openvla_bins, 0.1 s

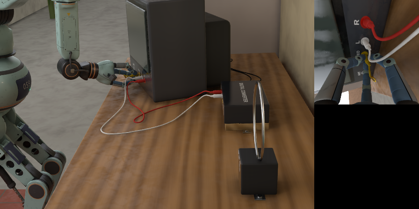R -94 -112 1774, 88 8 47, -39 68 62, 6, tips 0 -11 146, 10 6 147, -9 5 147. Base. Camera 569, -6 -93 -35

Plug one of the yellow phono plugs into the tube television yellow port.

131 127 128 126 128 128 5 128 128 128 128 128 128 128 128 128 128 128 128
